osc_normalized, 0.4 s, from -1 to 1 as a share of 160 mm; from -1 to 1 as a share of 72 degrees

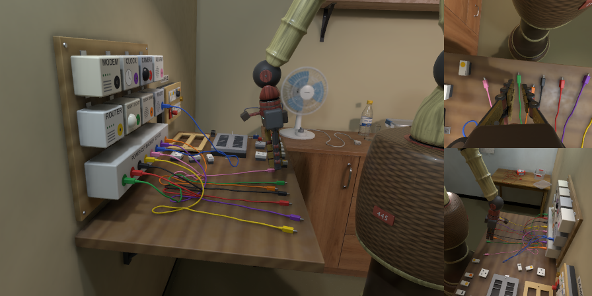R 346 -293 78, -19 7 -98, 35 94 0, 18. Base. Camera 859 451 405, -38 -87 -31, -92 38 4

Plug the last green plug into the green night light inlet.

[-0.039, 0.032, -0.091, 0.001, 0.002, -0.005, 0.73, 0.000, 0.000, 0.000]
